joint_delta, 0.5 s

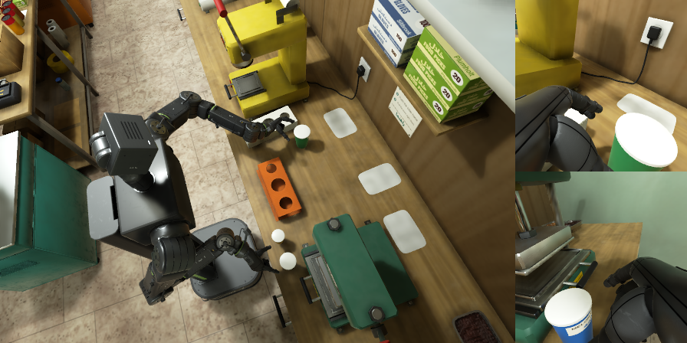R joints -39 4 -16 139 -61 -72 125, 318 -259 116, 74 -7 -67, -3 -100 7, 59, tips 13 -9 104, 13 88 104, 5 36 62, -9 34 56, -18 33 50. L joints 37 52 -65 102 -8 -56 151, 592 256 114, 67 -42 -61, -53 -85 0, 81, tips 13 11 103, 20 -88 105, 6 -89 105, -8 -34 56, -18 -33 50. Torso joints 853. Base. Camera 340 -456 1257, 3 45 -89, 94 -32 -12

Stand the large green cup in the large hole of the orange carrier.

R520470529499530475505500t500500500i500500500m500500499r500500500l501500499 L500500500501500500500500t500500500i500498500m500500500r500500499l500500500 B500500500
